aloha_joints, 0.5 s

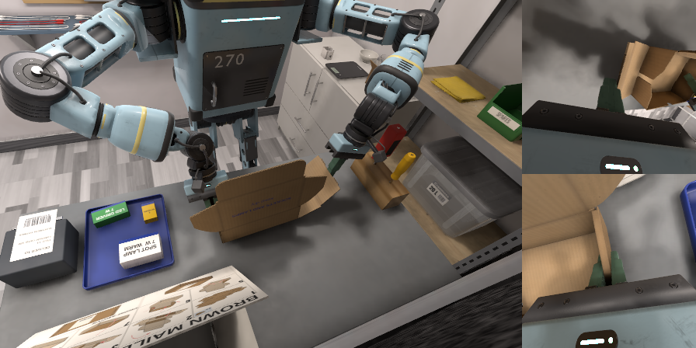R joints 101 50 -125 124 31 -58 108, 442 -223 37, 54 5 -84, -12 -98 -14, 9. L joints 110 36 -113 101 100 -55 53, 471 118 118, 5 -30 -95, -13 -95 29, 0. Torso joints 502. Base. Camera 793 -343 673, -53 37 -76, 44 89 12
[1.918, 0.628, -1.974, 1.760, 1.747, -0.951, 0.923, 0.00, 1.767, 0.865, -2.174, 2.157, 0.536, -1.015, 1.888, 0.08, 0.502, 0.000, 0.000, 0.000]

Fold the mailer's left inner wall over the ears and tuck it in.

[1.880, 0.525, -1.904, 1.733, 1.795, -0.875, 0.972, 0.00, 1.781, 0.776, -2.178, 2.143, 0.594, -1.142, 1.867, 0.00, 0.501, 0.000, 0.000, 0.000]
